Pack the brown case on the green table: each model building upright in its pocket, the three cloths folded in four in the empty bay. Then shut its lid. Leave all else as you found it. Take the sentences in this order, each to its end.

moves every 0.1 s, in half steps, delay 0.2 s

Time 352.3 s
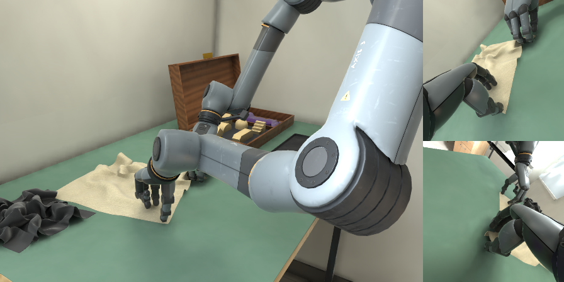C520 R496607473499600498459497409034t517522623i526572624m506572625r487540567e556488504 L470607427496600507554508416044t517484623i526423625m506423624r487460566e533539331

hold
R500504500
hold
R498504499
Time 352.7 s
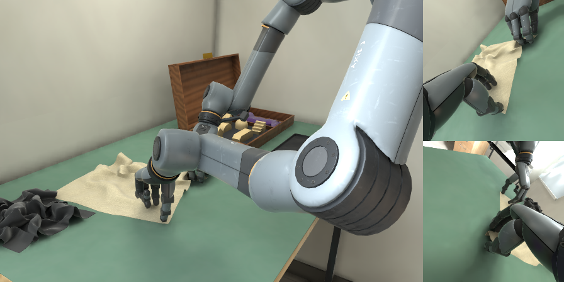C520 R496608473498600498459497409034t517522623i526572624m506572625r487540567e556489504 L470607427496600507554508416044t517483624i526423625m506423624r487460566e533539332

Lt500500499
R500504500
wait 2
Rt500502500i500498500m500497500 L500504500t500498500i500503500m500503500
Rt500505500i500496500m500495500 L499504502t500492500i499506500m500505500
Rm500495500 L498504504t500490500
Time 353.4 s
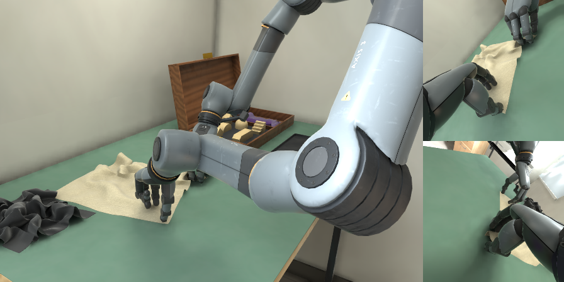C520 R496608473499600498459498409034t517521623i526572624m506572625r487540567e555489504 L470607427496600507554508416044t517483623i526423625m506423624r487460566e533539332

Ri500496500m500495500 L495504506t500495500i499506500m500505500
Rt500505500i500496500m500495500 L495504506t500496500i500505500m500505500
Rt500506500i500496500m500495500 L495504506t500496500
Ri500496500m500495500 L497504507m500503500
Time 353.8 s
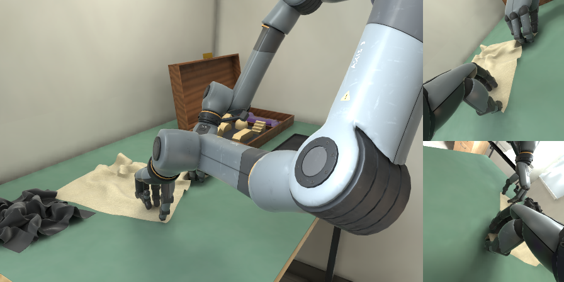C520 R496608473499600498459498409029t517523624i525568624m506567625r487540567e555489504 L470607428496600506554508416033t517478624i526429625m506428624r487460566e532540332

Rt500507499i500496500m500495500 L495504506t500494500
R499504497t500508499i500496500m500495500 L495504506t501490498i499506499m500505499r500500499
Rt500509499i500496500m500495500 Lt502481495i499511497m500509497r500500497
Ri500496500m500495500
